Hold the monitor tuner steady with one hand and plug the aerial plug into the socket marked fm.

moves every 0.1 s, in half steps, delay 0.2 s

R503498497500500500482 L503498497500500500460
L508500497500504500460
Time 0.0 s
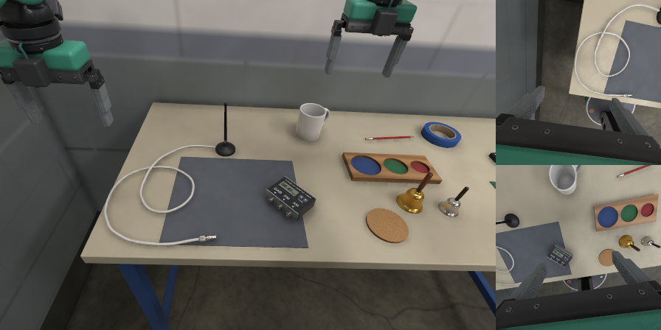C543 R559557387500600501600500502110e631516328 L427571350500600499600500502110e395532264

L515504493500508500460
L530512488502516501460
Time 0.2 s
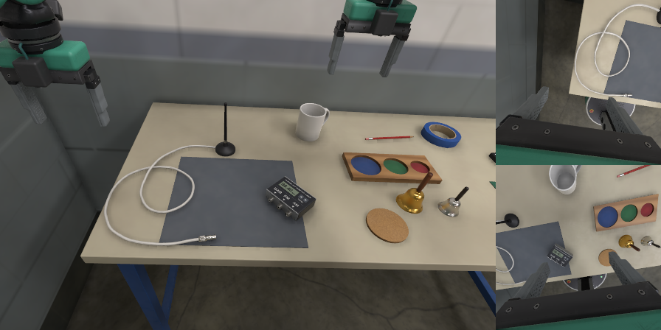C543 R559557387500600501600500502092e631516328 L427571350500600499600500502086e395532264

R501498498 L545522483502526501476
L555528480502532501500
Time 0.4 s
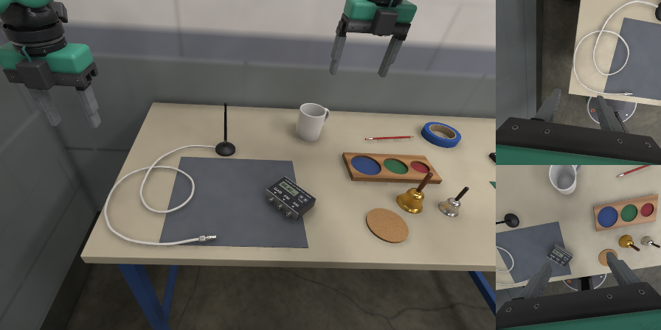C543 R559556387500600501600500502092e631516328 L430573349500600500600500496037e395533264

L560530478503536499500
R503504493502498501500 L562532479503536499500
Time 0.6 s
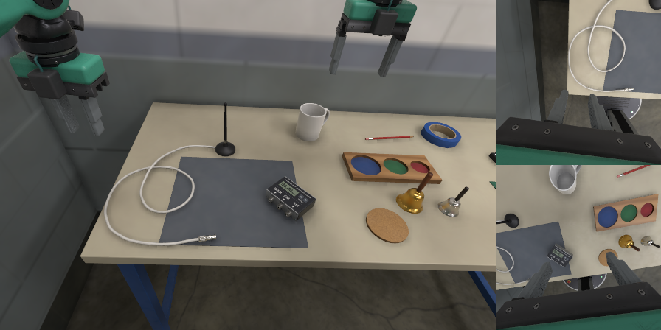C543 R559556387500600501600500502092e631516328 L434575348500600500599500488034e395533264

R501512485506494500500 L562532477503538499500e505496510
R502526473510488502500 L562530477503536499500
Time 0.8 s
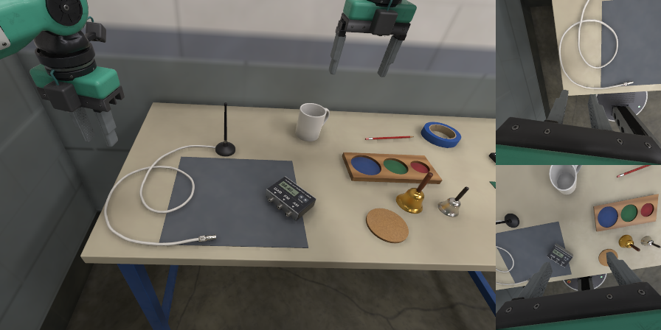C543 R559557387500600501600500502092e630516328 L440579346500600501597500474034e395534265

R500542460516482502500 L562530477501536498500
R498556450522478504500 L562532477501536498500
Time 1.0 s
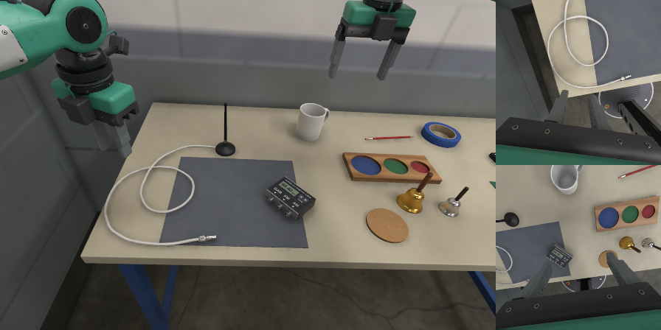C543 R559559386500600504600500505092e632516328 L447582344500600502592500462034e395534265

R496564443524474505500 L564532477503538499500
R495566440524472505500e552514488 L562530479503538499500
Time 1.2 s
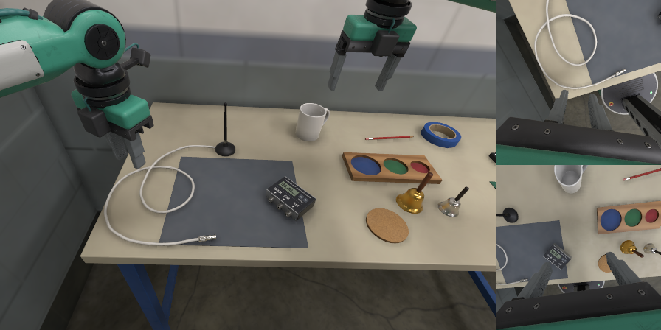C543 R558564381499599510599500512092e637517327 L453586342501600502587500450034e395534266

R494566438525472507500 L562530479501536498500
R494564438524472509500 L560532478501536498500e515488529
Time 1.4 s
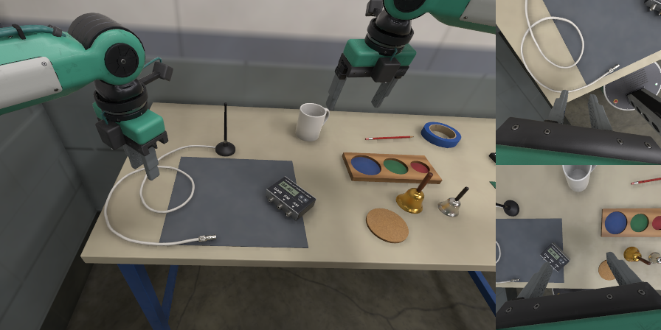C543 R557573374495598521597500525092e646519325 L461590339502600503576501436034e396534270

R494566438524472509500 L562532477501536498500e516486532
R493566440524472511500 L560536478501536498500e517492534
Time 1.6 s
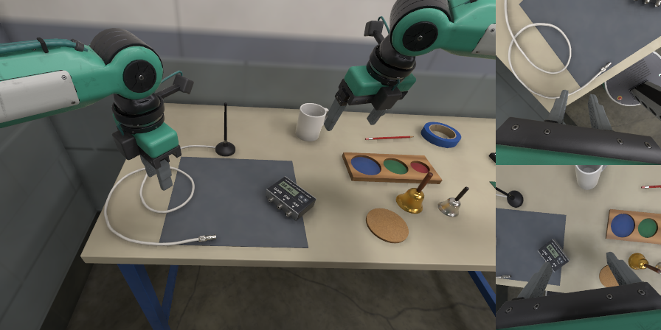C543 R557578369491596528595500532092e649520324 L466593337503600503570500428034e397534271

R492566437523472513500 L557540479501538498500e517498539
R492566437521472512500 L552544481501538498500e517502539
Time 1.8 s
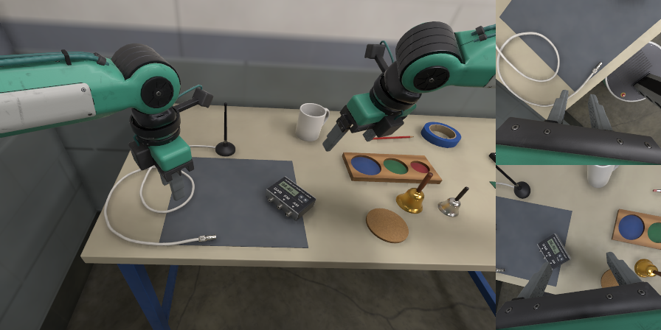C543 R556585362484593535591500542092e653522324 L472597335503600503560500420034e398532274

R491564439520472514500 L547550484501536496500e519504539
R491562439520474514500 L537560486501534496500
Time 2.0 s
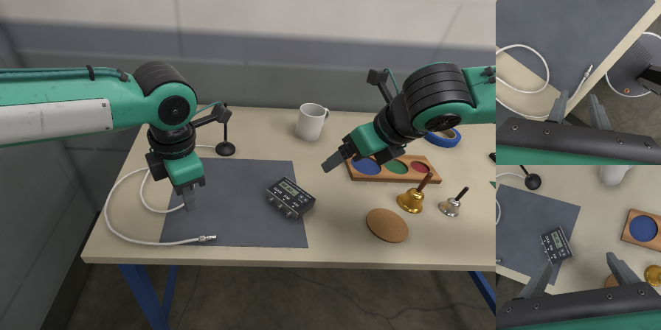C543 R555592356476589540586500551092e658526323 L478601333504600502548500412034e400532278

R490556443518476515500 L525564490501530498500
R493546452514480514500 L515558493501524498500
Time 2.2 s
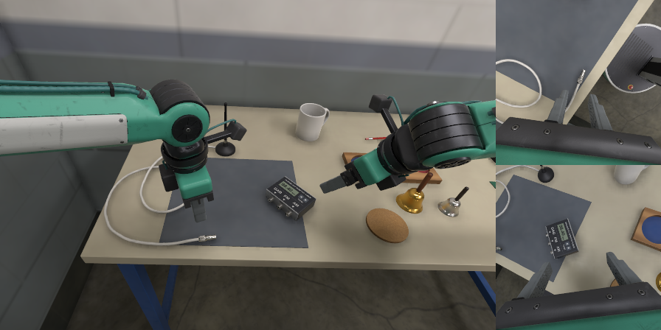C543 R553601348466583545579500561092e662533323 L483609332506600502533500406034e403533283

R495530468510486508500 L506540496501516498500
R498514482505492504500 L501520496
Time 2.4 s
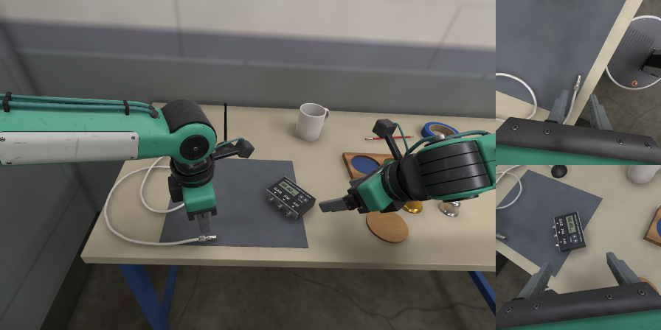C543 R552606343458578546574500567092e665539323 L485616331507600501524500403034e403535286

R499504491
L501500498
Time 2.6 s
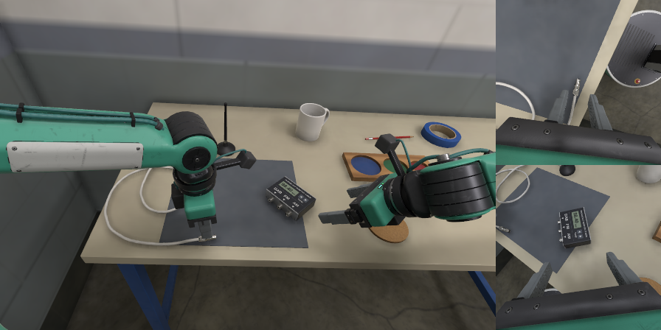C543 R552608341456577546572500569092e665541323 L485618331507600501521500402034e403536287

hold
hold
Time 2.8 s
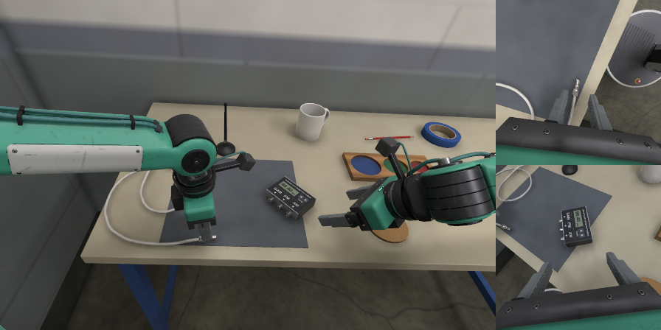C543 R552608341455577546572500570092e666542323 L485619331507600501521500402034e403537287

hold
hold
R501496496 L501496496
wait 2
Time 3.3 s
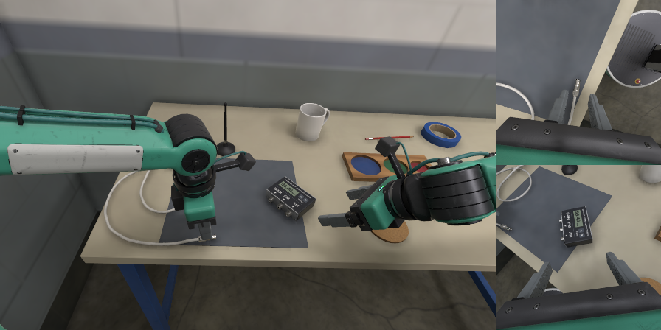C543 R552608341455577546572500570092e666542323 L485619331507600501521500402034e403537287

hold
L498510499500500500494
L494524498
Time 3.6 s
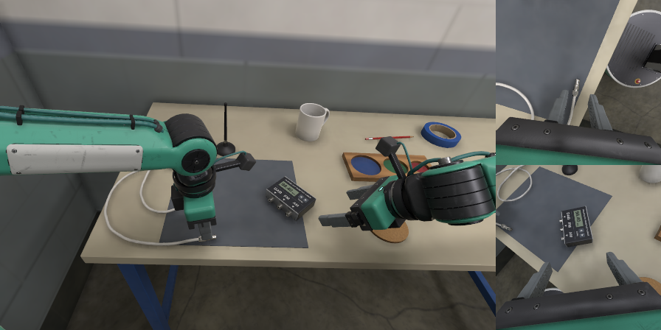C543 R552608340455577546572500570092e666542323 L485618331507600501521500402034e403537287

L493540497e495538507
L492548499502500501500
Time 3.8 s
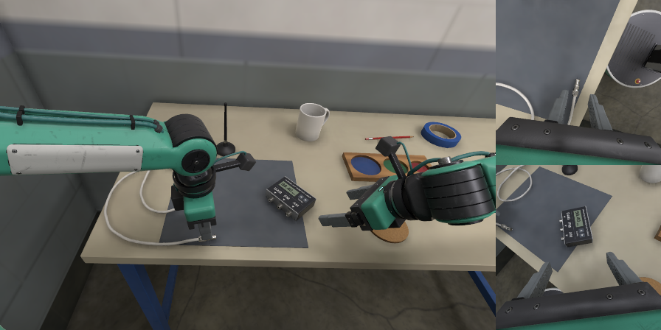C543 R552608341455577546572500570092e666542323 L485619331507600501521500402028e403537287

L494544498
L499530497
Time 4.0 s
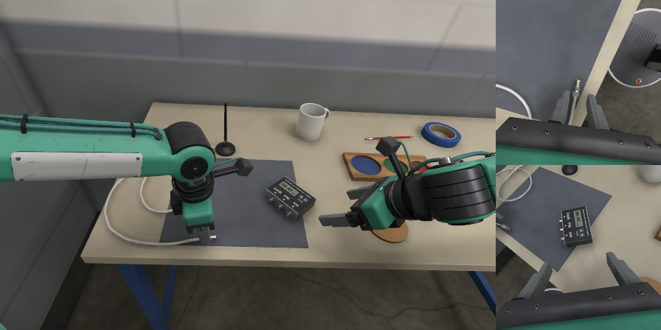C543 R552608341455577546572500570092e666542323 L484623331507600501521500402028e403540287

L503514499
hold
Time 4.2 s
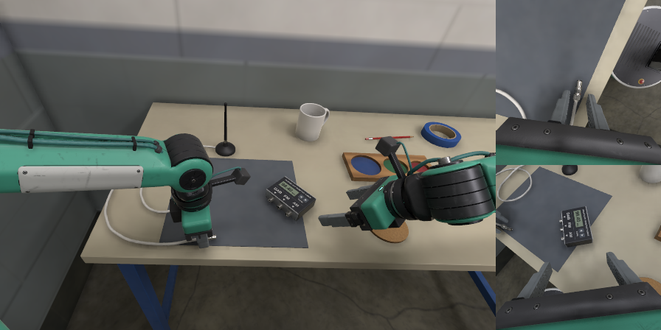C543 R552608341455577546572500570092e666542323 L483629331507600502521500402028e402544288

hold
L501498498500500500472
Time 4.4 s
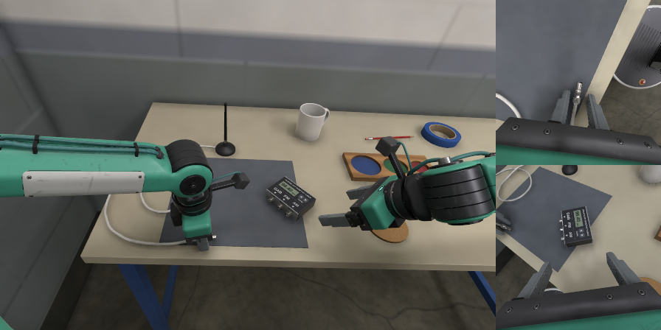C543 R552608341455577546572500570092e666542323 L483630331507600502521500402028e402544288

hold
hold
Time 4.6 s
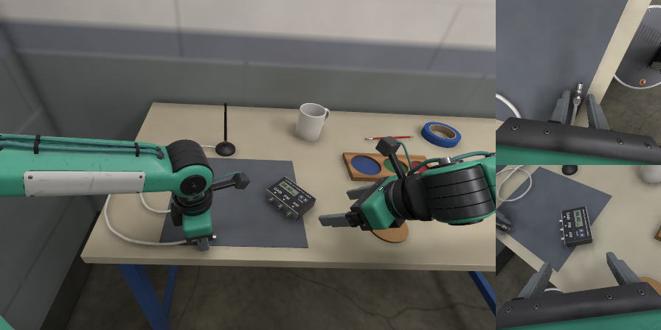C543 R552608341455577546572500570092e666542323 L483630331507600502521500402028e402544289

hold
hold
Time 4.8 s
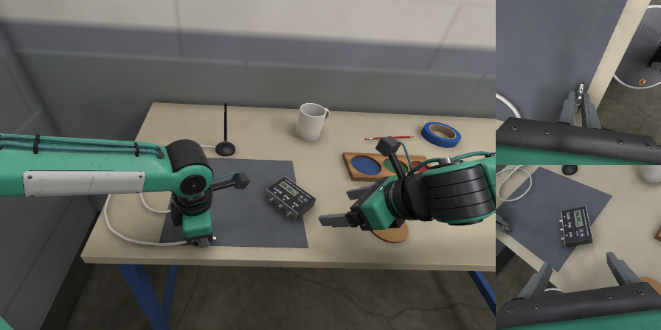C543 R552608340455577546572500570092e666542323 L483630331507600502521500402011e402544288

hold
L503488499500498500500
L508478501500496500500
L526472506500488500500
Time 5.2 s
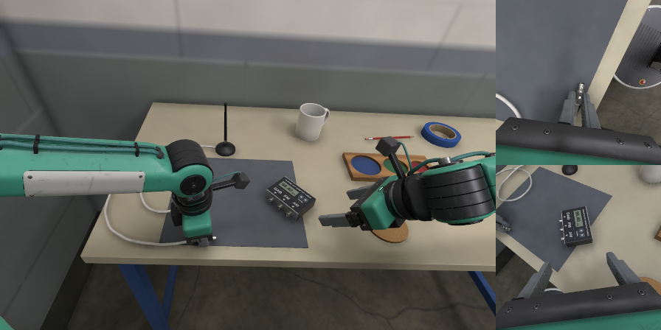C543 R552608341455577546572500570092e666542323 L483630331507600502521500402011e402544288

L544472513499478502500
L559476518499470502500e550468560
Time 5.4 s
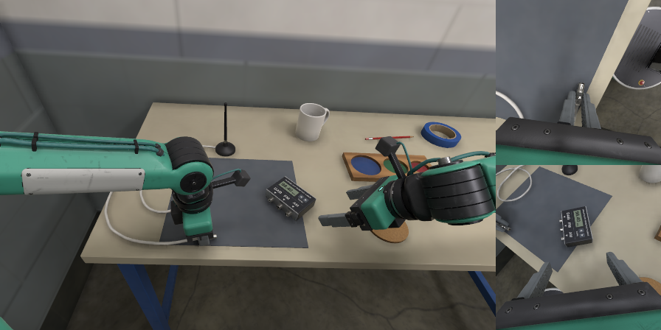C543 R552608341455577546572500570092e666542323 L484628331507600502522500403011e402544288

L568482524499466502500
L570490525499466502500
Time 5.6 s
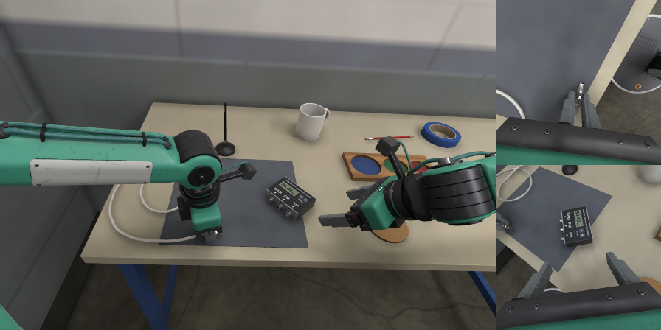C543 R552608340455577546572500570092e666542323 L488626332506600502530500405011e405542293

L569498526499468502500
R498500499 L565508525499470502500
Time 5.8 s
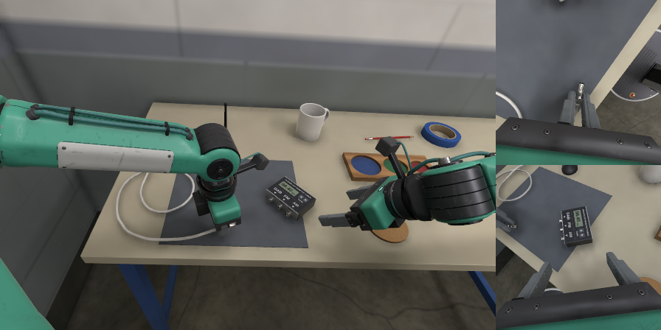C543 R552608341455577546572500570092e666542323 L497623336505600502544500410011e415537303

R496500500 L561514525500472500500
R493500502 L557518524500476500500e560502551
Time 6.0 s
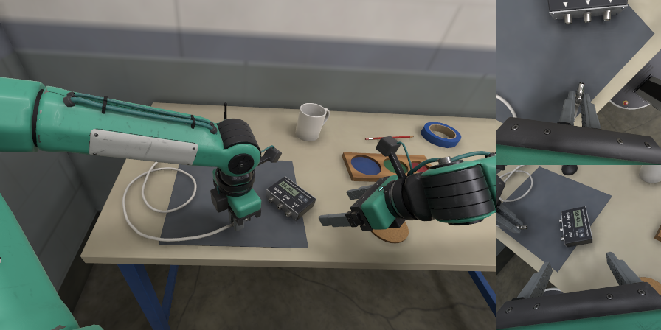C543 R552608341455577546572500570092e666542323 L502624338504600502552500415011e418537307

R491500501502498501500 L553518523500478500500e556504545
L542512520500486500500e543506534
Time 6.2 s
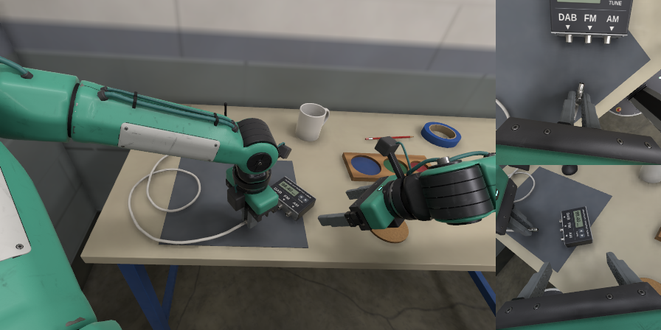C543 R551608341455577546572500570092e665542324 L510626342503600503562500422011e428537315

L527508514500492500500e528506521
L512502507
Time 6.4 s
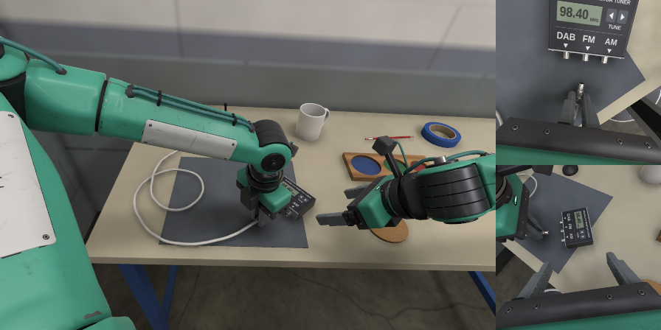C543 R551608341455576546571500570092e664542324 L515627344502600503567500426011e431537317

hold
hold
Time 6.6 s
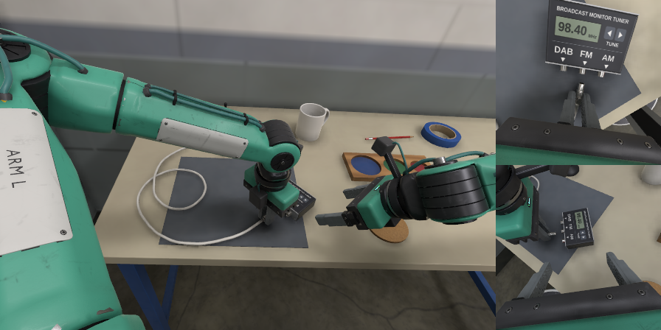C543 R550609341455576546571500570092e664542324 L518628346502600502569500428011e434537320

hold
hold
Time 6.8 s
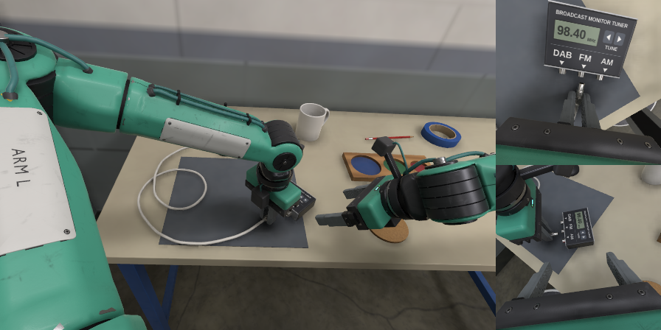C543 R550608341455576546571500570092e664542324 L518629346502600503569500428011e435537320

R497506503500500500496 L501498503501500498500
R490514509 L504496506503500497500
R481528521 L503496508504500495500
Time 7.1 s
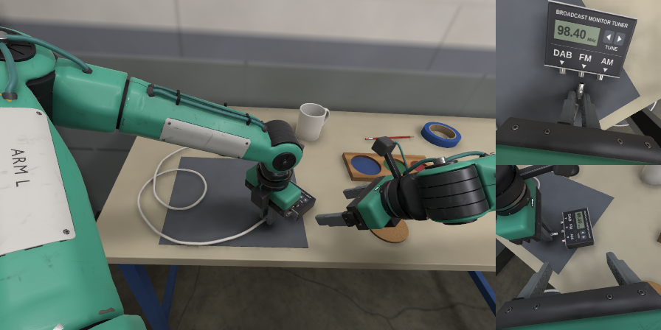C543 R550609341455576546571500570092e664542324 L518629346502600503569500428011e435537320

R475538531 L503498508504500495500
R470546534498502499500e463528524 L502498505503500497500
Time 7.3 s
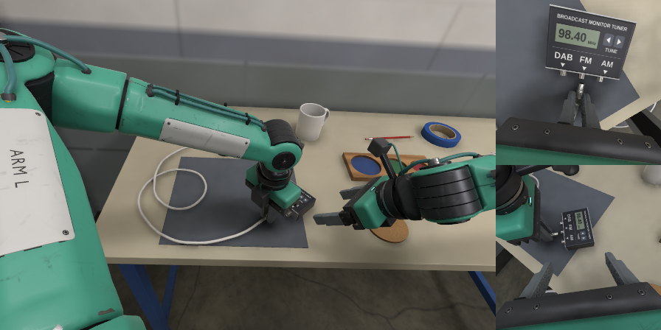C543 R549611343455576546571500570088e663544325 L519628347504600504569500428011e434538320

R470546534e465528523
R475538527e469528518
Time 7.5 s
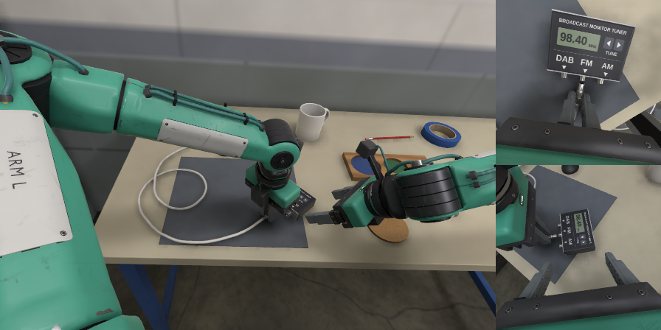C543 R546615347455577546571500570088e661547327 L519628348505600505569500428011e434538320

R481532521e480522514
R486524514
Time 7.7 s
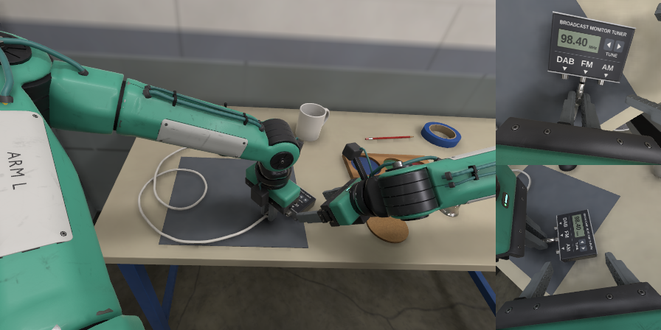C543 R543620350455577546572500570088e656549330 L519628348506600505569500428011e434538320

R490518509
R494508504
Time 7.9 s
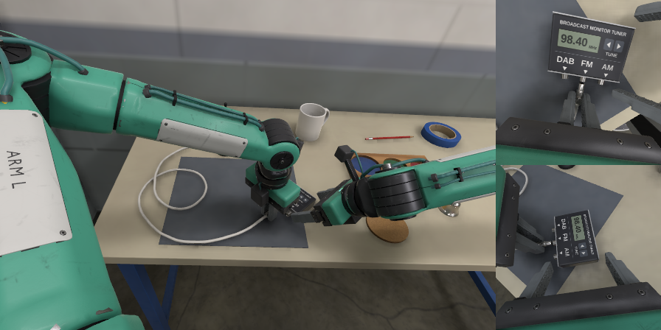C543 R541624353455577546572500570088e653553332 L519628348506600506569500428011e434538320

hold
hold
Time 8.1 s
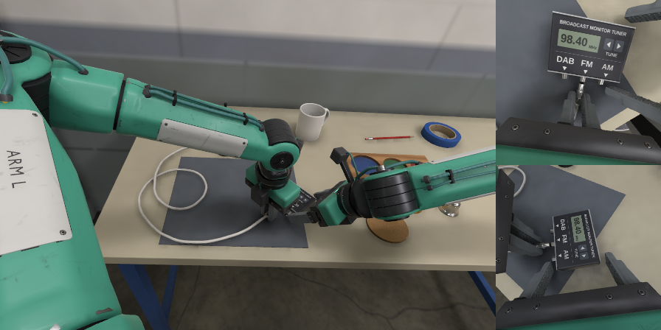C543 R540626354456577546572500570088e652554332 L519628348506600505569500428011e434538320

R501498496499500502462
hold
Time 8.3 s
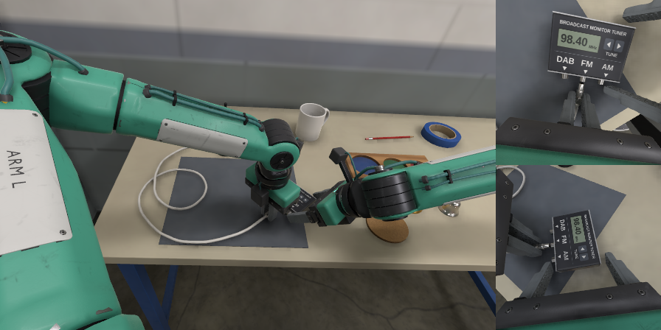C543 R540625354455577546572500570088e652554332 L519628348506600505569500428011e434538320

R501498498
hold
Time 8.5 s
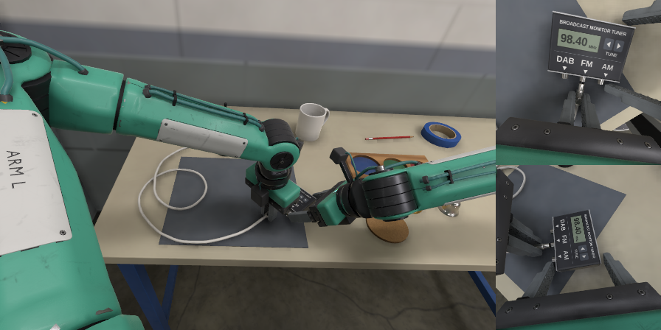C543 R540625354455577546572501570072e653554332 L519628348506600505569500428011e434538320

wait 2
L504500500
L506500502
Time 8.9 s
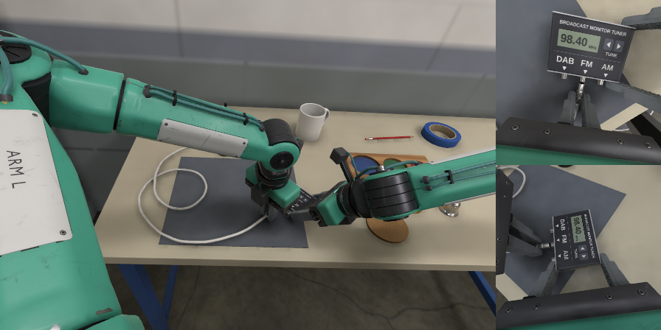C543 R540625354455577546572501570070e653554332 L519628348506600505569500428011e434538320

L507500505
L506498502
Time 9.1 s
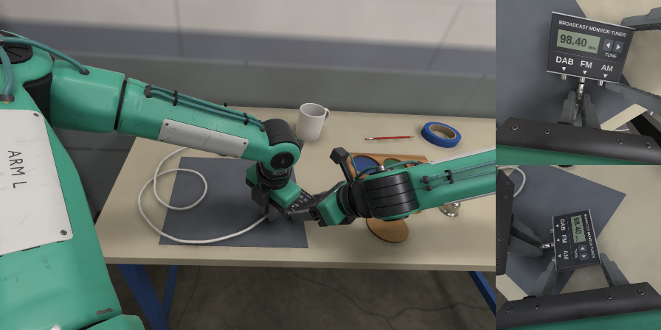C543 R540625354455577545572501570070e653554332 L520628348505600505569500428011e434538320

L506498502
L506498502
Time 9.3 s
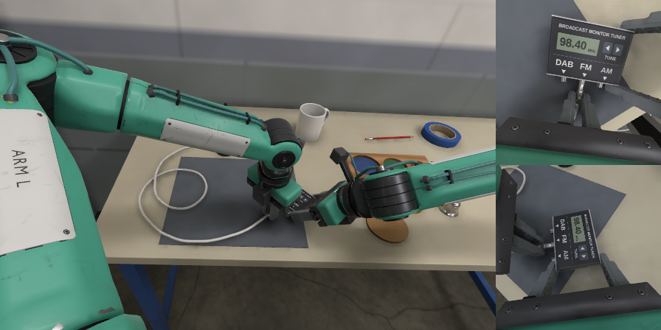C543 R540625354455577546572501570070e653554332 L520628349505600505569500428011e435538320

hold
hold
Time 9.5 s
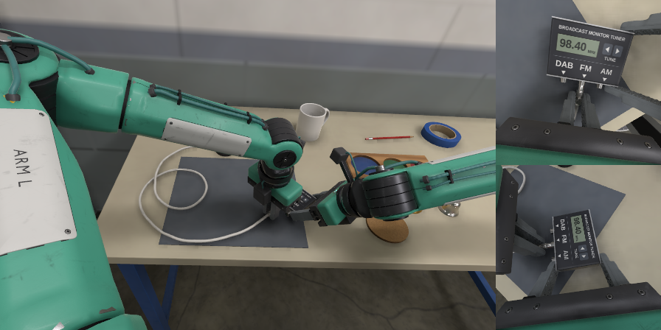C543 R540625354455577546572501569070e653554332 L520628349505600505569500428011e435538321

hold
R496498494500496500500 L506498500
R493498491499496502500 L507498503
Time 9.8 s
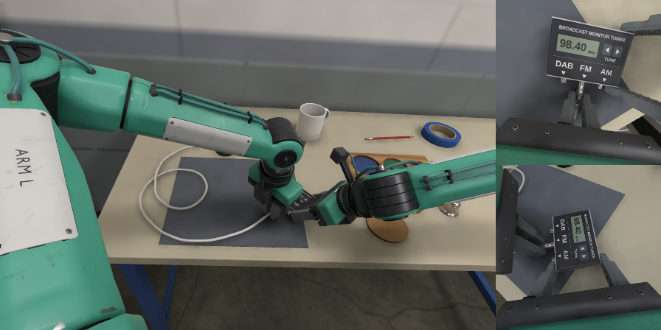C543 R540625354455577546572501569070e653554332 L520628349505600505569500428011e435538321

R492500488 L509498505501500498500
R490498488499494504500 L510498506
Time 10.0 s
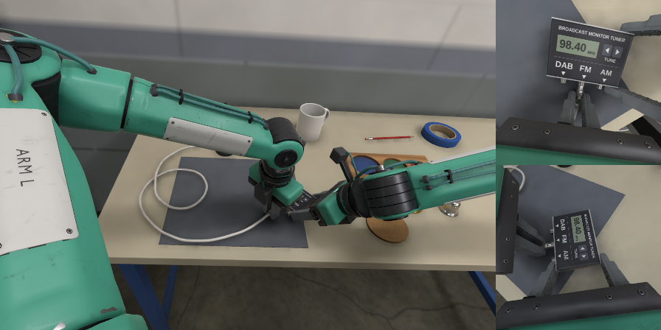C543 R540625354456577546572500570070e653554332 L521628350505600505569500428011e436538321

R490498488 L512498507
R488498487497490503500 L514498509
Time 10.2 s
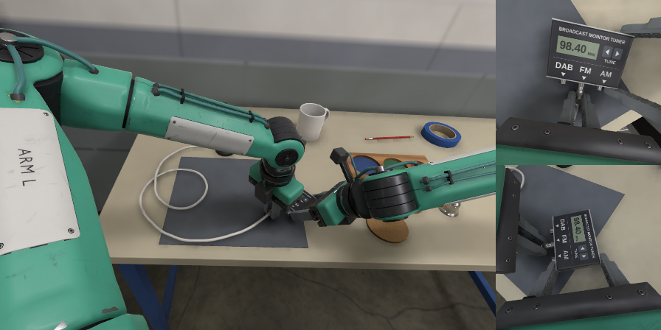C543 R540626354456577546573500569070e652554332 L521628350505600505569500428011e436538321

L514498509
R489498485 L512498507
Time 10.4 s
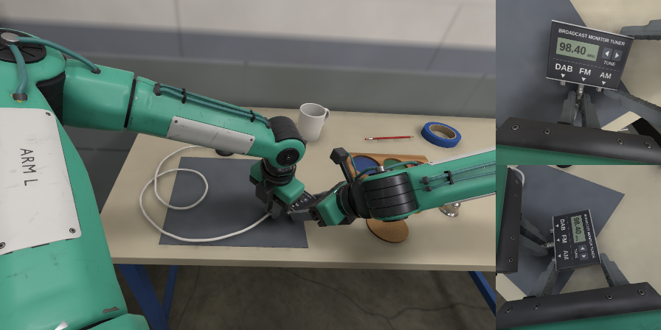C543 R540626354456577546573500569070e652554332 L521628350505600505569500428011e436538322

hold
L512498507
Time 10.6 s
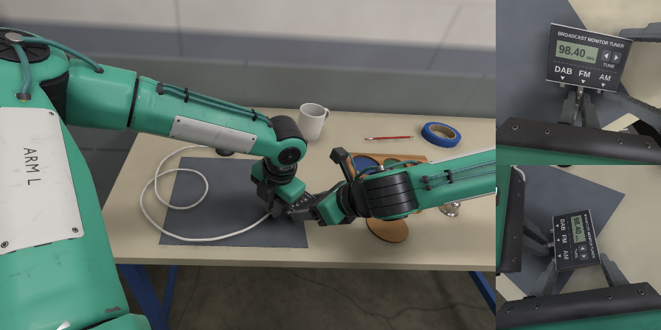C543 R540625354456577546572500569070e652554332 L522629351504600504569500428011e437538322

hold
hold
R491498490499494504500 L506498502
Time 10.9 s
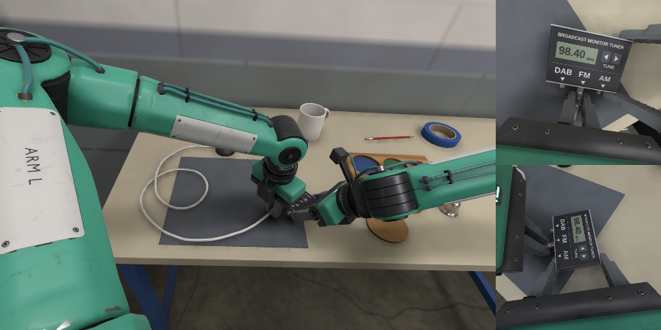C543 R540625354456577546572500569070e652554332 L522629351504600504569500428011e437538322

R496498494499496502500 L503498499
R501498498500498500500 L500498496
R504498500502500501500 L497498492
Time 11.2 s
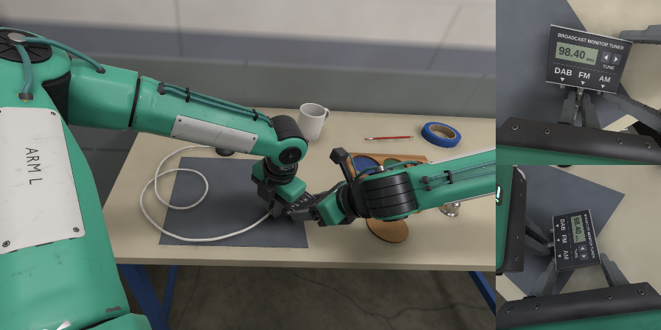C543 R540625354456577546572500569070e652554332 L522629351504600504569500428011e437539322

hold
hold
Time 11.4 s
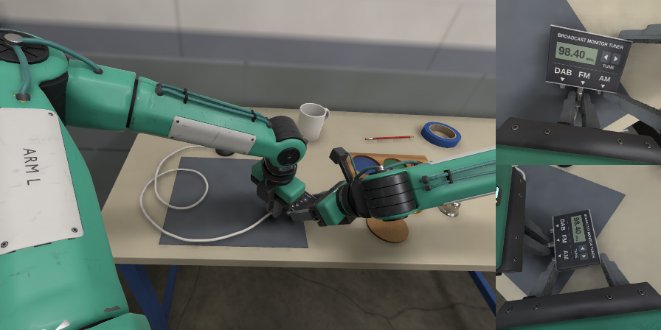C543 R540625354455577546572500570070e653554332 L522629351506600505569500428011e436539321

R505498504
hold
